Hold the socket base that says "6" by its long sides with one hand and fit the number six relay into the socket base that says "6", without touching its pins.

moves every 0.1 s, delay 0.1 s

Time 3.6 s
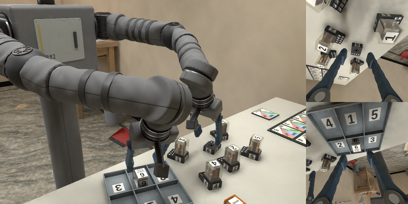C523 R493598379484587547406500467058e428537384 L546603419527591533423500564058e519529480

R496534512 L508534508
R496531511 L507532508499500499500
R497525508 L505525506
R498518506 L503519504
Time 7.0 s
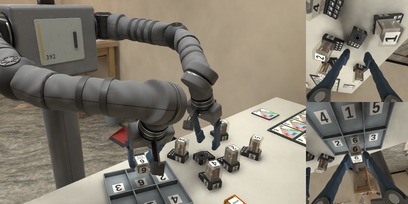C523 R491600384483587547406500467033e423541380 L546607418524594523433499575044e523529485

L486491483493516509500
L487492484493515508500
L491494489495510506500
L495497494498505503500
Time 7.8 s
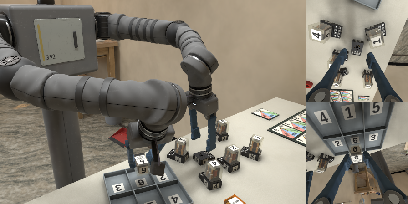C523 R491600384483587547406500467033e423541380 L540602410515598508453500588057e524528488

L504527502
L505537502
L505534502e498524501
L503527501
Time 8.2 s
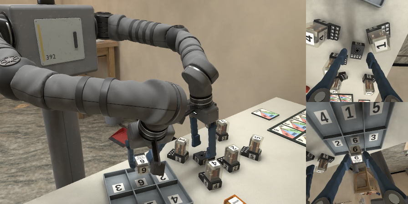C523 R491600384483587547406500467033e423541380 L541611411515598509453500588057e524532488

L502519501499500500500
L501511500
hold
hold
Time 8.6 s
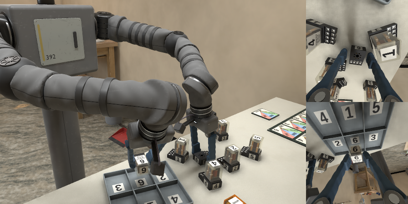C523 R491600384483587547406500467033e423541380 L541617411515599508453500588057e523538488

L500500500500500500460
L500500500500500500460
L500500500500500500460
hold
L500500500500500500460
L501500501500500500490
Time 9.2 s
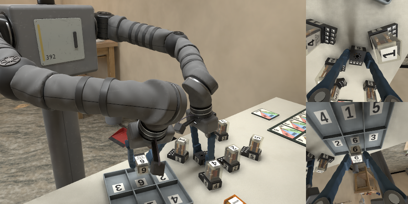C523 R491600384483587547406500467033e423541380 L541618411515599508453500588039e523538488

L501499501500500500490
L500498500500500500490
L500496500
L500493499
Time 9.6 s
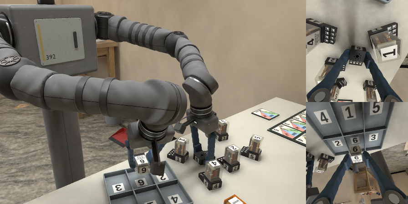C523 R491600384483587547406500467033e423541380 L542617411515599508453500588039e524538488

L500490500
L500492500
hold
hold
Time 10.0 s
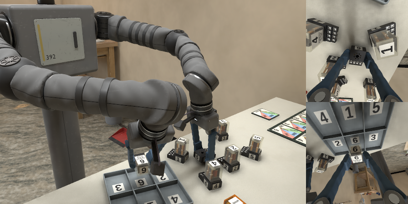C523 R491600384483587547406500467033e423541380 L542615411515599508453500588039e524536488

hold
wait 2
R503498503498498497500 L500500503500492500500
R507495507496495493500 L500500505500483500500
R509494510495493491500 L500500507500477500500
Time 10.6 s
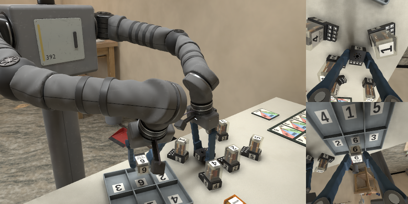C523 R491600384484587546406501466033e422541379 L542615412515599509449500586039e524536488

R510493511495492490500 L500499508500476500500
R510494511496492490500e492509496 L500499508500476500500
R510493511496493490500 L500500508500475500500
R510494511496493490500 L500500508500475500500
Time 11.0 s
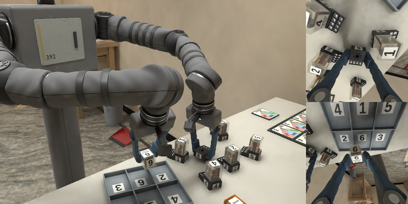C523 R495598388491592539410509457033e419543377 L542614414512599512427500568039e524537488

R510493511496493490500 L500500508500476500500
R510494512496492490500 L500499508500476500500
R510493511495492490500 L500500508500476500500
R510494510495492490500 L500500507501476500500
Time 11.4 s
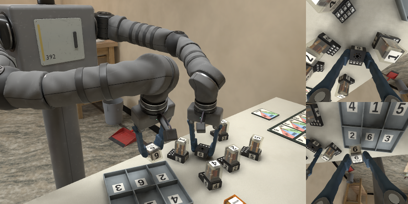C523 R498596392499594534416517448033e417545376 L542614417508599515410500544039e524538489

R510493511495492490500 L500500508501476500500
R510494511496493490500 L500500507500476500500
R509494511495493490500 L500500508500475500500
R509495511495493490500 L500500508500475500500e502508507
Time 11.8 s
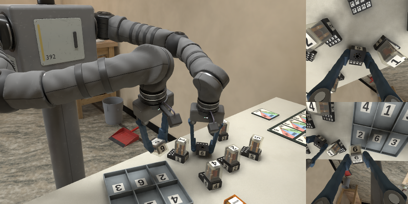C523 R502593396507596528424523440033e416547375 L542614420503599517401500516039e524539490

R508495511495492490500 L500500508500476500500
R508495511496492490500 L500500508500476500500
R508495510496492490500 L500500507500476500500
R508496510495492490500 L500500507500476500500
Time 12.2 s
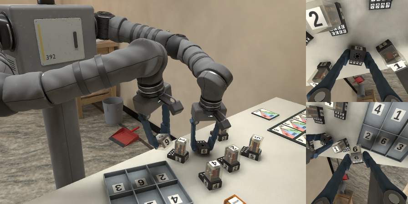C523 R505592399516596523433528432033e414549375 L542614422498599517401500486039e525541492

R508497510495492490500 L500500507500476500500
R507497511495493490500 L500500507500476500500
R507497510495493490500 L500500507500475500500
R506497510495492490500 L500500507500475500500
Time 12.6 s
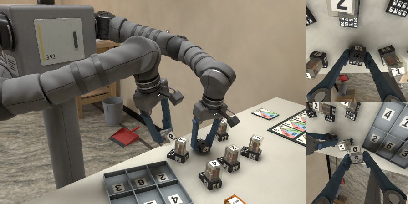C523 R507591403526595519443531424033e412551374 L542614425493599516409500458039e526543495

R506498510495492490500 L500500508500476500500
R506498510496492490500 L500500507500476500500
R506498510496493490500 L500500507500476500500
R505499509495492490500 L500500507500476500500
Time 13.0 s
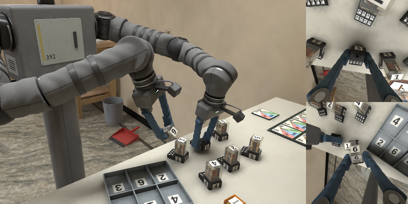C523 R510590406535592517454532417033e410554374 L542615427489599513425500434039e527545499

R505499510495492490500 L500500508500476500500
R505499510495492490500 L500500507500476501500e502512513
R505499510495493490500e493504497 L500500507500475501500
R505499510495493490500e492503497 L501500507500475500500
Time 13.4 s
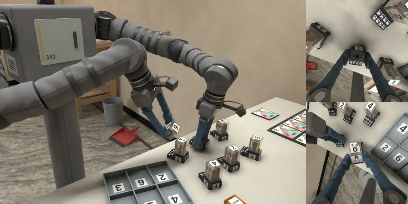C523 R511590410544588515466532412033e408557374 L542614430486599509447500415039e529548504

R505499510495492490500 L500500507500476500500
R505499510496492490500 L500500507500476500500
R505499510496492490500 L500500507500476500500
R505499510496492490500 L500500507501476500500
